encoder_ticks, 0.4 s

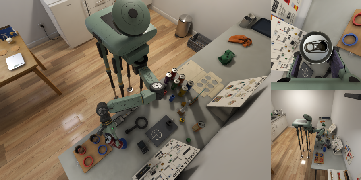R joints 15 112 85 96 110 93 -41, 583 -523 236, 63 -24 -74, -75 -41 -52, 51. Torso joints 613. Base. Camera 792 -505 1167, -39 31 -87, 64 77 -1
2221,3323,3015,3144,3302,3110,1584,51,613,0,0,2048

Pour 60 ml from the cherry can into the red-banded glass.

2382,3288,3103,3026,3363,3067,1622,47,613,0,0,2048
